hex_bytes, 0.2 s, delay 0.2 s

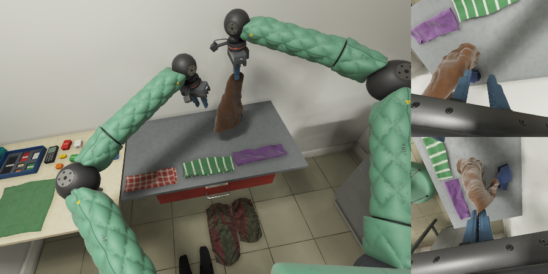R 92 505 766, 3 100 0, -16 0 99, 2. L -61 592 702, 21 97 15, -91 14 38, 30. Base. Camera 1645, -6 75 65, 100 7 0

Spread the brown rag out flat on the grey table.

83F7F8781800745800FFF87C88F7BD8AF83C6C9B9E8007FF7FD
